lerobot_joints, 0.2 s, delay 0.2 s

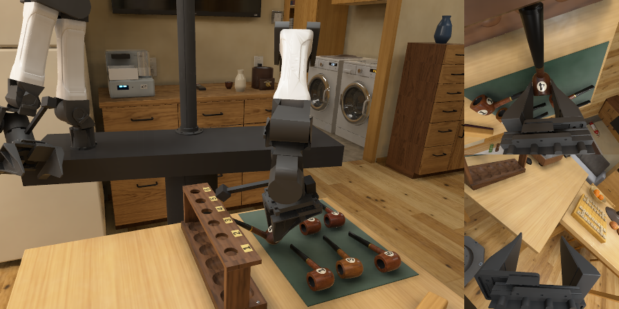R joints -51 -7 167 -1 36 90, 300 -336 154, 76 35 -54, 59 -73 36, 75. L joints 21 50 80 64 98 111, 433 138 40, -17 21 -96, -99 0 17, 34. Camera 1039 -77 447, -92 19 -35, 19 98 2
{"right_j1.pos": -51.0, "right_j2.pos": -7.1, "right_j3.pos": 166.6, "right_j4.pos": -0.6, "right_j5.pos": 35.6, "right_j6.pos": 90.2, "right_grip.pos": 100, "left_j1.pos": 21.0, "left_j2.pos": 50.4, "left_j3.pos": 79.5, "left_j4.pos": 63.7, "left_j5.pos": 97.9, "left_j6.pos": 110.9, "left_grip.pos": 46}

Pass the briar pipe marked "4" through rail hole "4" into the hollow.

{"right_j1.pos": -51.0, "right_j2.pos": -7.1, "right_j3.pos": 166.6, "right_j4.pos": -0.6, "right_j5.pos": 35.6, "right_j6.pos": 90.2, "right_grip.pos": 100, "left_j1.pos": 23.5, "left_j2.pos": 52.4, "left_j3.pos": 76.3, "left_j4.pos": 63.8, "left_j5.pos": 94.8, "left_j6.pos": 112.3, "left_grip.pos": 33}
